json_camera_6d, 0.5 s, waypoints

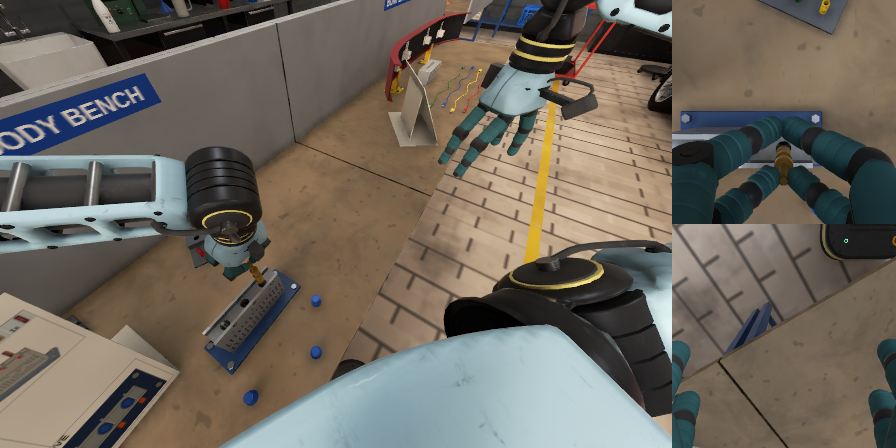R 258 -127 401, 0 61 79, -90 35 -27, 112, tips 19 -66 131, 19 66 131, -19 66 131, -19 -66 131. L -177 60 419, -28 42 86, 55 -66 51, 0, tips 19 5 131, 19 -8 131, -19 -10 131, -19 10 131. Base. Camera 569, 0 -61 -79
{"right": {"position": [0.258, -0.127, 0.401], "rotation": [0.446, 0.708, -0.547, -0.895, 0.352, -0.273], "gripper": 0.112, "thumb": [0.019, -0.066, 0.131], "index": [0.019, 0.066, 0.131], "middle": [-0.019, 0.066, 0.131], "ring": [-0.019, -0.066, 0.131]}, "left": {"position": [-0.177, 0.060, 0.419], "rotation": [-0.782, -0.621, 0.045, 0.554, -0.661, 0.506], "gripper": 0.000, "thumb": [0.019, 0.005, 0.131], "index": [0.019, -0.008, 0.131], "middle": [-0.019, -0.010, 0.131], "ring": [-0.019, 0.010, 0.131]}, "base": [0.000, 0.000, 0.000]}

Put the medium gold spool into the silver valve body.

{"right": {"position": [0.258, -0.127, 0.401], "rotation": [0.446, 0.709, -0.547, -0.895, 0.353, -0.272], "gripper": 0.112, "thumb": [0.019, -0.066, 0.131], "index": [0.019, 0.066, 0.131], "middle": [-0.019, 0.066, 0.131], "ring": [-0.019, -0.066, 0.131]}, "left": {"position": [-0.177, 0.077, 0.440], "rotation": [-0.786, -0.616, 0.041, 0.547, -0.664, 0.510], "gripper": 0.000, "thumb": [0.019, 0.003, 0.130], "index": [0.019, -0.005, 0.130], "middle": [-0.019, -0.005, 0.129], "ring": [-0.019, 0.005, 0.129]}, "base": [0.000, 0.000, 0.000]}
